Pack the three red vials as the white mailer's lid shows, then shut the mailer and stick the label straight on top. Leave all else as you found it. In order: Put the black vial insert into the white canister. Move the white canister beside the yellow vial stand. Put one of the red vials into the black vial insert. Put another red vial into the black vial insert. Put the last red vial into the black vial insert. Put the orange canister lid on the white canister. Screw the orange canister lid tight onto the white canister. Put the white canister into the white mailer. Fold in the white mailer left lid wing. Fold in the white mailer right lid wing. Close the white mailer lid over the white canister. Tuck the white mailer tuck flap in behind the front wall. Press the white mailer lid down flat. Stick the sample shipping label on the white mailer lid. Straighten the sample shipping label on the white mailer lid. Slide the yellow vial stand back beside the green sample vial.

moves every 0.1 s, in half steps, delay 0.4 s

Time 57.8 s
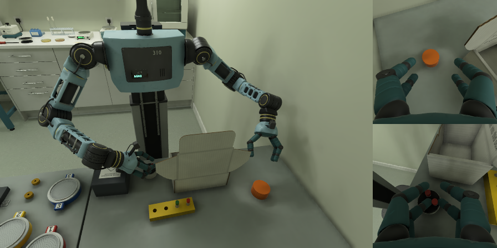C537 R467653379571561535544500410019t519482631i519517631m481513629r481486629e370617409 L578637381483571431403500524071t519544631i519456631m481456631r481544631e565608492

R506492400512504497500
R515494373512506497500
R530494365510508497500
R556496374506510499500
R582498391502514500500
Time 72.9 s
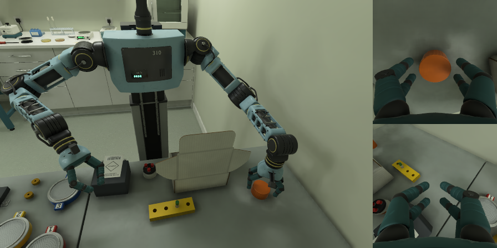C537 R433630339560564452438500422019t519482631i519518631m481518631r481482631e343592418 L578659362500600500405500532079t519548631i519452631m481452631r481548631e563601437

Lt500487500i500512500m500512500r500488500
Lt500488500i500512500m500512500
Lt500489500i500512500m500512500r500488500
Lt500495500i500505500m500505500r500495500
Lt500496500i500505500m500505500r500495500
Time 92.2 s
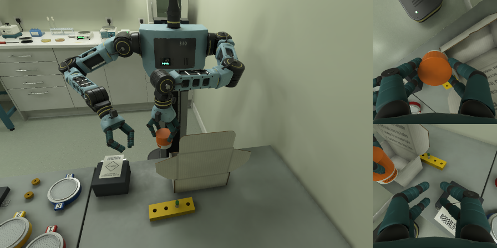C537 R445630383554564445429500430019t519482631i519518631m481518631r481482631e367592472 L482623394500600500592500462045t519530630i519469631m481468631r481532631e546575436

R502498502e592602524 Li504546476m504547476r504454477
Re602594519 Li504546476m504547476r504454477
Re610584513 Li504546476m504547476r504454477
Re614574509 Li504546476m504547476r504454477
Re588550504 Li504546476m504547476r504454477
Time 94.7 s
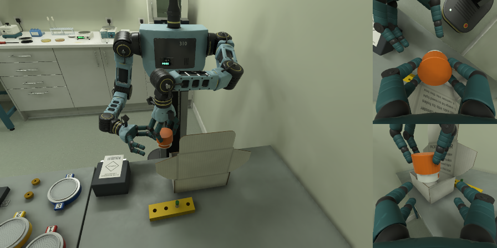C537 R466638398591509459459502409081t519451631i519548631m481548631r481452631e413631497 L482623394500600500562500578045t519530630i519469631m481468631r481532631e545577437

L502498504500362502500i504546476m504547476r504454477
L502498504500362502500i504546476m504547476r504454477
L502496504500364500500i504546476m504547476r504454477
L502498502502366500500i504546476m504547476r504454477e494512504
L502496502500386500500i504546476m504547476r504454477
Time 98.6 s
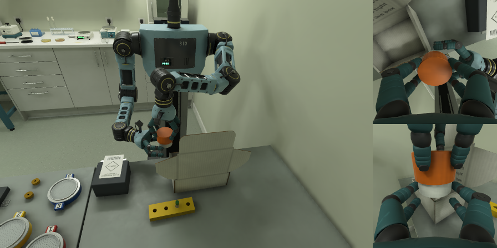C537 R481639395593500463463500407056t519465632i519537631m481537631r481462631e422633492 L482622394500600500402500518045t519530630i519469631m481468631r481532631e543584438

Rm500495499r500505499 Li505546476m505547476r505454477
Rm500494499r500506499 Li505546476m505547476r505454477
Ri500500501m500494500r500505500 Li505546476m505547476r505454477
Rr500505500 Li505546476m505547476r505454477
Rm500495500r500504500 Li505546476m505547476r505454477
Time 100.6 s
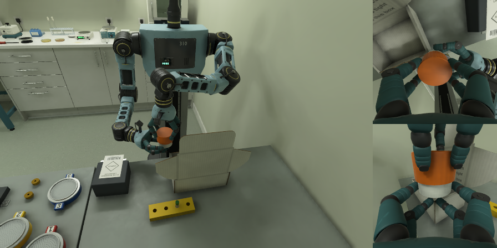C537 R481639395593500463463500407056t519464631i519537631m481509631r481490631e422633492 L482622394500600500402500518046t519531630i519469630m481468631r481532631e543584438

Rt500530491i500456483m500464471r500535472 Li505546476m505547476r505454477
Ri500457483r500535472 Li505546476m505547476r505454477
Rt500530490i500455480m500463470r500536471 Li505546476m505547476r505454477
Rt500532488i500452477m500461466r500538467 Li505546476m505547476r505454477
Rt500533488i500451476m500461465r500539466 Li505546476m505547476r505454477
Li505546476m505547476r505454477
Li505546476m505547476r505454477
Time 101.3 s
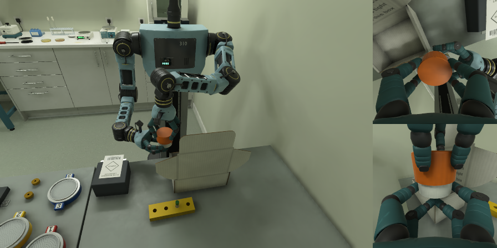C537 R481639395593500463463500407049t519468630i519534631m481504630r481495630e422633492 L482622394500600500402500518046t519531630i519469630m481468631r481532631e543584438

L502498502500502500500i505546476m505547476r505454477
L502498502500532500500i505546476m505547476r505454477
L502498502498576500500i505546476m505547476r505454477
L502498504498616498500i505546476m505547476r505454477
L502498504498636498500i505546476m505547476r505454477
L504498504498644498500i505546476m505547476r505454477e508478494
L504498502498646498500i505546476m505547476r505454477
L504498502498646500500i505546476m505547476r505454477
L504498502500646498500i505546476m505547476r505454477
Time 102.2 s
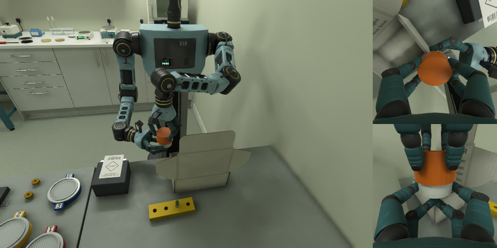C537 R481639395593500463463500407049t519468630i519534631m481504630r481495630e422633492 L482622394499600500412500548046t519531630i519469630m481468631r481532631e544583438

L502498502500644498500i505546476m505547476r505454477
L502498502498644498500i505546476m505547476r505454477
L502498502498644500500i505546476m505547476r505454477e504482496
L504498502498646500500i505546476m505547476r505454477
L504498502498646498500i505546476m505547476r505454477
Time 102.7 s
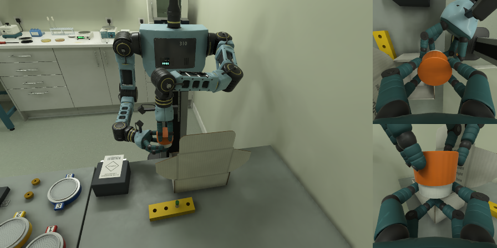C537 R481639395593500463463500407049t519468630i519534631m481504630r481495630e423633492 L482623395499600500494500600046t519531630i519469630m481468631r481532631e545580437

L502498502498646498500i505546476m505547476r505454477
L502498502498646498500t499470490i505546476m505547476r505454477
L502498502498646498500i505546476m505547476r505454477e502484498
L502498502498644498500i505546476m505547476r505454477
L502498502498644500500i505546476m505547476r505454477
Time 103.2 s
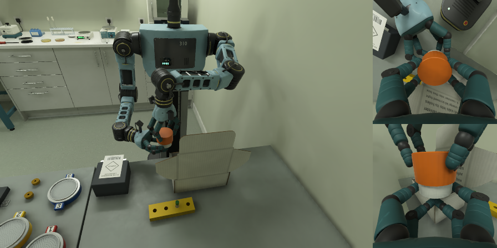C537 R481639395593500463463500407049t519468630i519534631m481504630r481495630e423633491 L482623395499600500582501558046t519531630i519469630m481468631r481532631e546577437

L502498502498644500500i505546476m505547476r505454477
L502498502498644500500i505546476m505547476r505454477
L502498502498644498500i505546476m505547476r505454477e498486498
L502498502498644498500i505546476m505547476r505454477
L502498502498644500500i505546476m505547476r505454477
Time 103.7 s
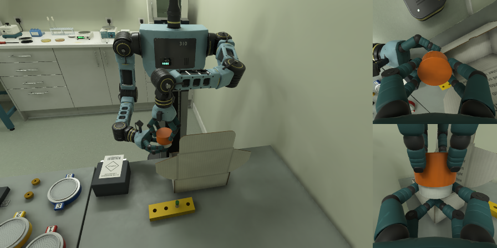C537 R481639395593500463463500407049t519469630i519534631m481504630r481495630e422633492 L482623395500600500592500461046t519531630i519469630m481468631r481532631e546575436

L502498502498644500500i505546476m505547476r505454477
L502498502498612500500i505546476m505547476r505454477
L502498502498568500500t499473492i502542480m502544480r502457481
Lt499487498i502521495m502522495r502479495
Lt500501500i500499500m500499500r500501500
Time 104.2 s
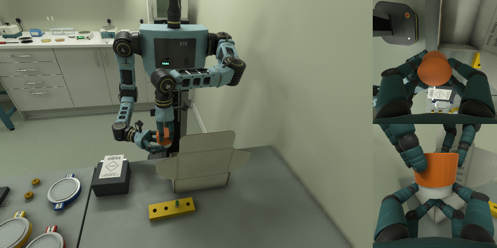C537 R481639395593500463463500407049t519468630i519534631m481504630r481495630e422633492 L482623395500600500515500401046t519531630i519469630m481468631r481532631e546573436

Lt500502500i500497500m500497500r500502500
Lt500504500i500496500m500496500r500504500
Lt500509500i500491500m500491500r500509500
Lt500510500i500490500m500491500r500509500
Lt500507500i500493500m500495500r500506500
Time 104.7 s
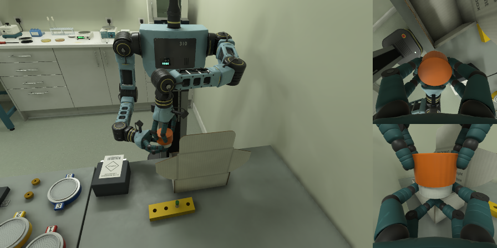C537 R481639395593500463463500407049t519468630i519534631m481504630r481495630e422633492 L482623394500600500466500406048t519532631i519468631m481466631r481533631e547573436

Lt500502500i500498500m500499500r500502500
hold
hold
L500500504500468500500
L500500504500424500500e498500500
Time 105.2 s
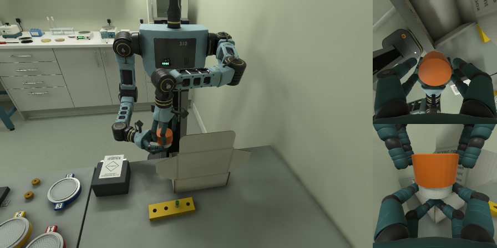C537 R481639395593500463463500407049t519469630i519534631m481504630r481495630e422633492 L483623394500600500466500406068t519543631i519458631m481457631r481542631e547573436

L502500504500384500500
L502498502500364500500
L502498502502358500500
L502498502502356502500e498506500
L500500502502356502500
L502500502500356500500
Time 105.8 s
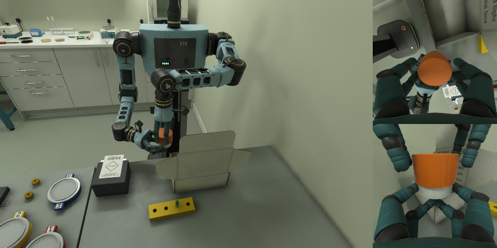C537 R481639395593500463463500407049t519469630i519534631m481504630r481495630e422633492 L482623395500600500497500400069t519543631i519458631m481457631r481542631e547573436

L502498502502356500500
L502498502502354500500
L500498502502354500500e496506502
L500500504500354500500
L500498504500356500500
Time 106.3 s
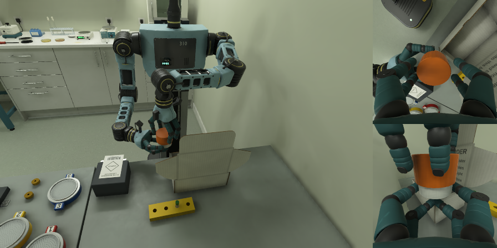C537 R481639395593500463463500407049t519469630i519534631m481504630r481495630e422633492 L482623394500600500583500444068t519543631i519458631m481457631r481542631e546574436

L502498504500356502500
L502498502500356502500
L502500502500356502500e494512500
L502500502502356500500
L502498502502356500500
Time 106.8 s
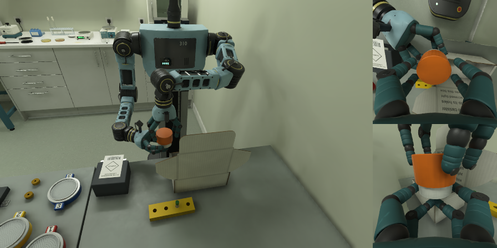C537 R481639395593500463463500407049t519469630i519534631m481504630r481495630e422633492 L482623394500600500591500542068t519543631i519458631m481457631r481542631e546576436

L502498502502356500500
L502500502500354500500e494512502
L502500504500354500500
L502500504500356500500
L502498504500356500500
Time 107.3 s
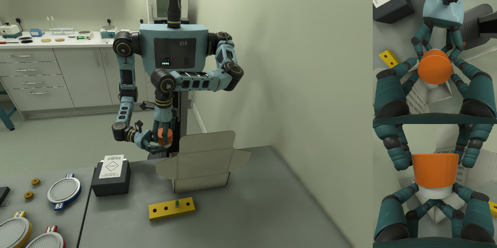C537 R481639395593500463463500407049t519469630i519534631m481504630r481495630e422633492 L482623394500600500512500599068t519543631i519458631m481457631r481542631e545579437

L500498502500358500500t500497500i500503500m500503500r500497500
L500498502500388500500t500487500i500512500m500512500r500488500
L500500502500432500500i500512500m500512500r500488500
Lt500492500i500508500m500508500r500492500
Lt500491498i500516497m500516497r500484497
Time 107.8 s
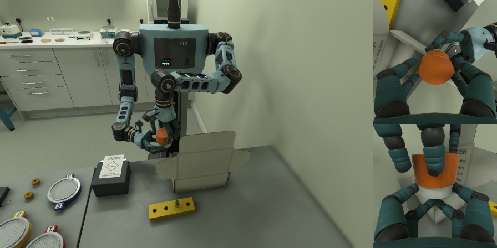C537 R481639395593500463463500407049t519469630i519534631m481504630r481495630e422633492 L483623394500600500421500562068t519542631i519458631m481457631r481542631e544583438

Lt500478494i500535489m500534489r500466489
Lt500468488i500548477m500547478r500452477
Li500546478r500453478
Lt499470489r500454478
hold
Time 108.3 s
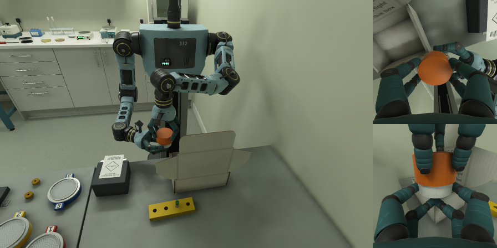C537 R481639395593500463463500407049t519469630i519534631m481504630r481495630e422633492 L482623394500600500401500516050t519533631i519466631m481466631r481534631e543585438

hold
L502498504500542500500e504488496
L502498504498586500500
L502498504498622500500
L502498502498634500500
L502498502500636500500
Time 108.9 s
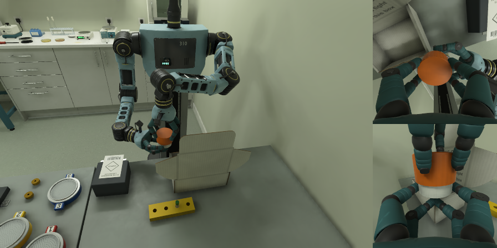C537 R481639395593500463463500407049t519469630i519534631m481504630r481495630e422633491 L482623394500600500401500517046t520530630i519468631m481468631r481532631e543585438

R500498502 L502500502500636500500e504480494
L502500502500638500500
L502498504500638500500
L502498504500638498500
L502498504500638498500
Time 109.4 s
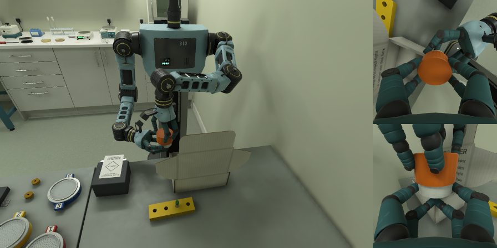C537 R481639395593500463463500407049t519468630i519534631m481504630r481495630e422633492 L482623394500600500447500585046t520530630i519468631m481468631r481532631e544582438

L502500502500638498500
L502500502500638498500e502484498
L504500502500638498500
L504500502500636498500
L504500504500636498500
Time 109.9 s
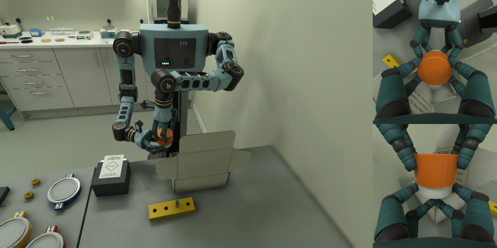C537 R481639395593500463463501407049t519468630i519534631m481504630r481495630e422633492 L482623394500600499540501592046t520530630i519468631m481468631r481532631e545579437

L504498502500636498500
L504498502498638498500
L504498502498638498500e498484496
L504500502498638498500
L504500502498634496500
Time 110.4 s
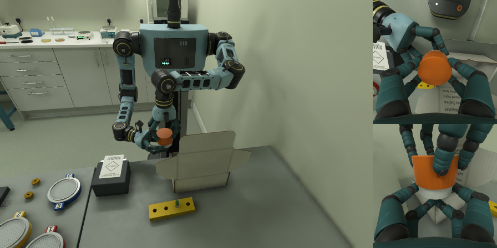C537 R482639395593500463463500407049t519468630i519534631m481504630r481495630e423633491 L482623395499600500598501519046t520530630i519468631m481468631r481532631e546577437

L504498502498620498500
L504498500498600498500
L502498500498578498500
L502498500498558498500
Rt500532489i501451476 L502498502496538500500
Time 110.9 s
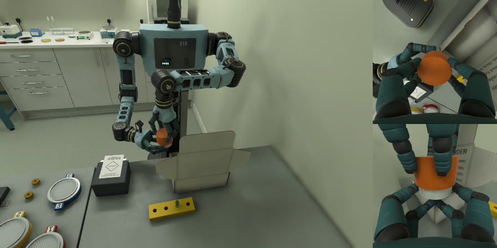C537 R482639395593500463463500407049t519469630i519534631m481504630r481495630e423633491 L482623395499600501572501430046t520530630i519468631m481468631r481532631e547574436

hold
hold
hold
hold
L504498500498526498500
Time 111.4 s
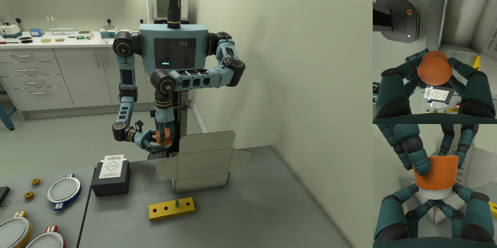C537 R481639395593500463463499407049t518469630i519534631m481504630r481495630e423633491 L482623395500600501531501405046t520530630i519468631m481468631r481532631e546574436

L504498500498550498500
L504498500498564498500t499471490i501546477m501545478r501455478e498488498
L502498502498560500500
L502498502496540500500
L502498502496522500500
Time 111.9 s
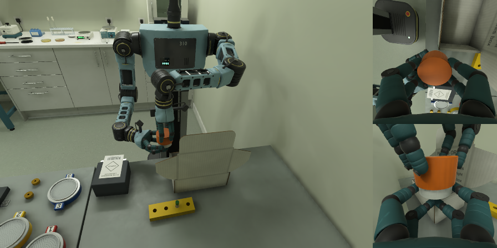C537 R481639395593500463463499407049t518469630i519534631m481504630r481495630e423633492 L482623395500600501523501403046t520530630i519468631m481468631r481532631e547574436

hold
hold
Li501546477m501545478r501455478
Li501546477m501545478r501455478
L502498500498512500500i501546477m501545478r501455478
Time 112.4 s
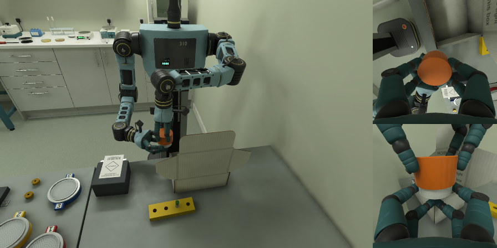C537 R481639395593500463463499407049t518469630i519534631m481504630r481495630e422633492 L482623395500600501491501400046t520531630i519468631m481468631r481532631e547572436

L502498500498538500500i501546477m501545478r501455478
L502498500498556500500i501546477m501545478r501455478
L502498502496560500500i501546477m501545478r501455478
L502498502496548500500i501546477m501545478r501455478
Li501546477m501545478r501455478
L502498502498514500500i501546477m501545478r501455478
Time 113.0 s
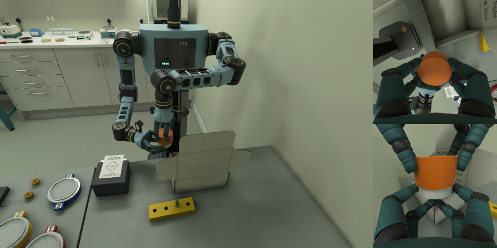C537 R481639395593500463463499407049t518469630i519534631m481504630r481495630e422633492 L482623395500600501480501402046t520530630i519468631m481468631r481532631e546572436

Li501546477m501545478r501455478
Li501546477m502545478r502455478
Li502546477m502545478r502455478
L502498502498504500500i502546477m502545478r502455478
L502498502498514500500i502546477m502545478r502455478
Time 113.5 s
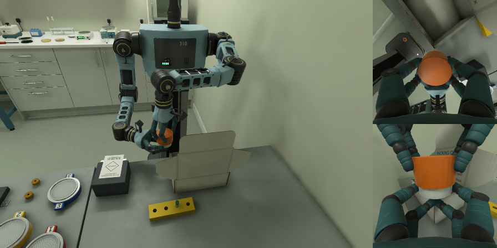C537 R481639395593500462462499407049t518469630i519534631m481504630r481495630e423633492 L482623395500600501456501410046t520531630i519468631m481468631r481532631e547572436

L502498502498528500500i502546477m502545478r502455478
L502498502498534500500i502546477m502545478r502455478
L502498502496532500500i502546477m502545478r502455478
L502498502496522500500i502546477m502545478r502455478
Li502546477m502545478r502455478
Li502546477m502545478r502455478
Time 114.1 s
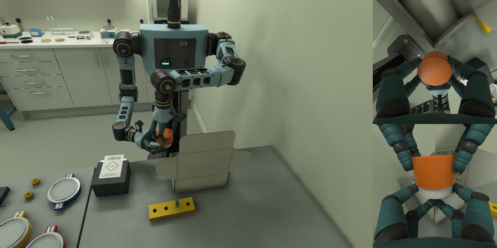C537 R481639395593500462462499407049t518468630i519534631m481504630r481495630e423633492 L482623395500600501448501414046t520531630i519468631m481468631r481532631e546572436

L502498500498504500500i502546477m502545478r502455478
Li502546477m502545478r502455478
Li502546477m502545478r502455478
Li502546477m502545478r502455478
Rt500517496i500473493m500477486r500523486 Li502546477m502545478r502455478
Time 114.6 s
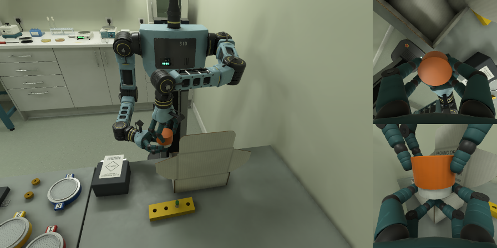C537 R481639395592500461461499408048t518468630i519533630m481504630r481495630e423633492 L482624395500600501439501421046t520530630i519468631m481469631r481532631e547572436

R496498506t500501500i500501500m500499500r500499500 Li502546477m502545478r502455478
R494498506t500498500i500502500m500502500r500498500 Li502546477m502545478r502455478
R492498506t500496500i500503500m500504500r500496500 Li502546477m502545478r502455478
R484500510t500490500i500508500m500516500r500485500 Li502546477m502545478r502455478
R470498516t500476500i500522500m500539501r500462501 Li502546477m502545478r502455478
R448498524t501481500i500526499m500539500r500462500 L504498502500494500500i502546477m502545478r502455478
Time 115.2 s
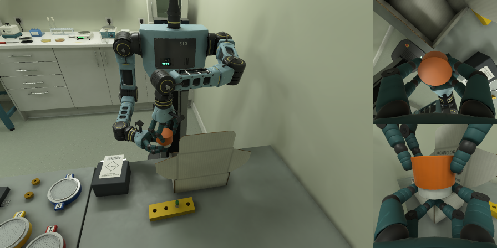C537 R481639395592500462462499408050t518467630i519534631m481505631r481494630e423633492 L482624395500600501439501421046t520530630i519468631m481468631r481532631e546572436

R426498530t501492500i500513500 L508498502500484500500i502546477m502545478r502455478
R426496520500496504500t500504500i500499500 L518500498500464500500i502546477m502545478r502455478
R444490494498490510500t500506500i500491500 L528502494500442500500i502546477m502545478r502455478
R466480450498480526500i500491500 L540506490500422502500i502546477m502545478r502455478e526502500
R477470404500472544500r500499500 L546508486500408502500i502546477m502545478r502455478
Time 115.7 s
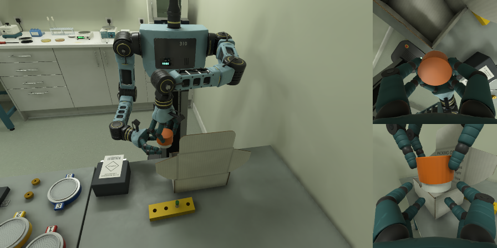C537 R477639397593500463463500407091t518447631i519554631m481535633r481465633e420633494 L483624394500600500439500421046t520531630i519468631m481468631r481532631e547572436

R483458370502466562500 L550508486500402500500i502546477m502545478r502455478
R491450354502464576500i500499500 L550506486502400500500i502546477m502545478r502455478
R507438356502464584500t500513500i500488500m500487500r500513500 L548506488502400500500i502546477m502545478r502455478
R525426366500464588500i500488500 L550506488500398500500i502546477m503545478r503455478
R547410386502464588500t500512500i500488500m500488500r500512500 L550506488500398500500i503546477m503545478r503455478
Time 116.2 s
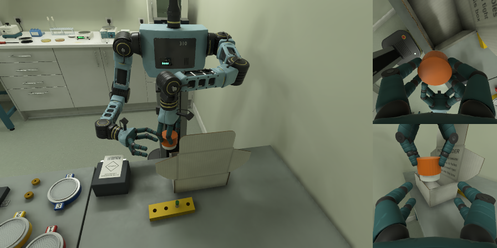C537 R466637393595511472472496404083t518451631i519550631m481548631r481452631e410631485 L488624393500600500475500403046t520531630i519468631m481468631r481532631e551573436

R564396410504466586500t500512500i500488500m500488500r500512500 L550506488500398500500i503546477m503545478r503455478e526504506
R568396438504472576500t500512500i500488500m500488500r500512500 L550506488502398500500i503546477m503545478r503455478
R558410464504480560500t500511500i500488500m500488500r500512500 L550506488500398500500i503546477m503545478r503455478
R542436484504488540500t500505500i500495500m500495500r500505500 L550506488500398500500i503546477m503545478r503455478
R524464496502496522500t500503500i500495500m500495500r500505500 L548506488500400500500i503546477m503545478r503455478
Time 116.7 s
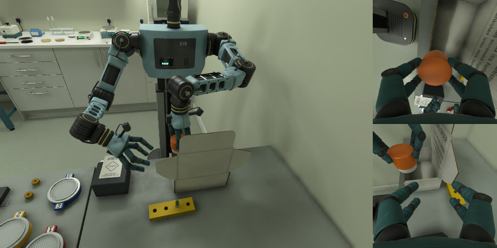C537 R468627365580560497503491400059t519463631i519539631m481538631r481462631e407611440 L498626389500600500544500410046t520531630i519468631m481468631r481532631e558575437

Rt500503499i500495499m500495499r500505499 L546506488500402500500i503546477m503545478r503455478
Rt500509497i500485496m500486496r500514496 L544506488500404500500i503546477m503545478r503455478
Rt500503500i500495499m500496499r500504499 L540504490500416500500i503546477m503545478r503455478
Rt500498501i500502501m500502501r500498501 L532504494500434500500i503546477m503545478r503455478e512500504
R500498504i500506502m500506502r500494502 L520502498500458500500i503546477m503545478r503455478
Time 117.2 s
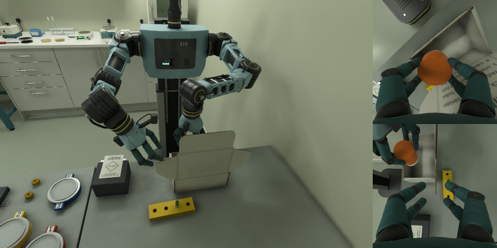C537 R478612357550586510520500402034t519476631i519527631m481525631r481475631e425584421 L508628386500600500593500462046t520531630i519468631m481468631r481532631e563577439

L510500500500478500500i503546477m503545478r503455478
Li503546477m503545478r503455478
Li503546477m503545478r503455478
Li503546477m503545478r503455478
Li503546477m503545478r503455478
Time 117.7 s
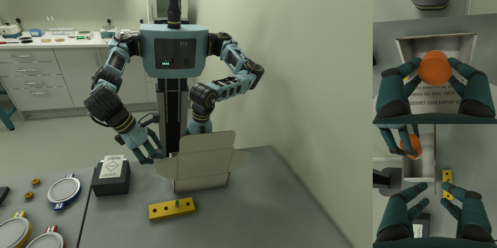C537 R478611356549587510519500402027t519478631i519521631m481521631r481479631e425584421 L515629384500600500599500516046t520531630i519468631m481468631r481532631e567578440

Lt498472491i503546477m503545478r503455478
Li503546477m503545478r503455478
Li503546477m503545478r503455478
L500496504i503546477m503545478r503455478
Li503546477m503545478r503455478
Li503545477m503545478r503455478
L500498502i503545477m503545478r503455478
